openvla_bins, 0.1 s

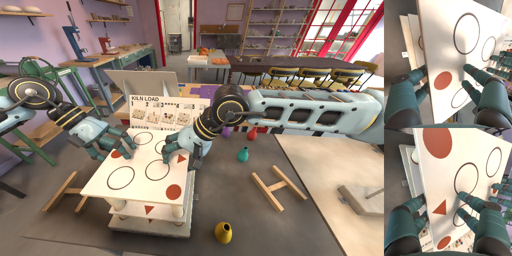R -46 90 376, -54 62 57, -84 -47 -28, 47, tips 18 -37 131, 19 26 130, -19 26 130, -19 -37 131. L -213 79 387, 54 68 49, 84 -37 -41, 54, tips 18 36 131, 19 -35 131, -19 -35 131, -19 35 131. Base. Camera 555, 0 -77 -63

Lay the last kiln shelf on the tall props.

128 132 131 128 128 128 111 128 127 128 128 128 128 128 128 128 128 127 128 127 132 131 128 128 128 87 128 128 128 128 128 128 128 128 129 128 128 128 128 128 128
